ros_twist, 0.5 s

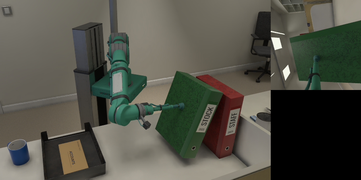R 575 -388 249, 66 74 -11, -7 -9 -99, 0. Camera 770 -1370 824, -36 82 -45, 92 40 -1

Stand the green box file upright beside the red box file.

twist: {linear: {x: 0.060, y: 0.010, z: -0.062}, angular: {x: 0.44, y: -0.41, z: -0.11}}
gripper: {position: 0.000}
